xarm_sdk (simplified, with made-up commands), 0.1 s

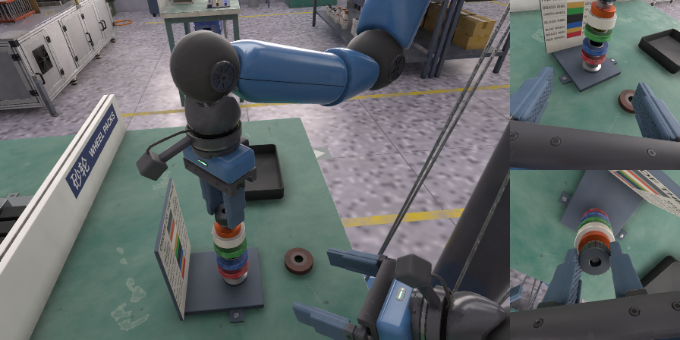R 517 -158 184, 0 0 -100, 32 -95 0, 35. L 445 -9 130, 40 -85 -35, -90 -43 0, 93. Camera 634 171 531, -36 -70 -62, -87 49 -4
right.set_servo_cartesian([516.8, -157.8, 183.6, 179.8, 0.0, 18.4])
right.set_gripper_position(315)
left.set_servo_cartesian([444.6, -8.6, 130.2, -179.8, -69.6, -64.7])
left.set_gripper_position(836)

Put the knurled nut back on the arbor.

right.set_servo_cartesian([516.0, -157.4, 183.3, 179.8, 0.0, 32.4])
right.set_gripper_position(405)
left.set_servo_cartesian([444.4, -8.5, 130.3, -179.7, -69.7, -64.8])
